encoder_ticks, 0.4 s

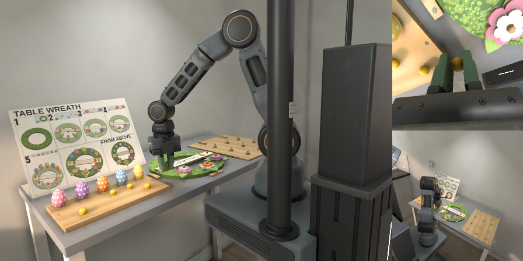R joints -35 12 124 0 44 49, 355 208 54, 0 0 -100, -24 -97 0, 18. Torso joints 454. Base. Camera -385 625 347, 78 -58 -21, -61 -79 -6
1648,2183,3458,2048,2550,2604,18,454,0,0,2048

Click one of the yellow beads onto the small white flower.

1779,2141,3519,2040,2533,2484,9,454,0,0,2048
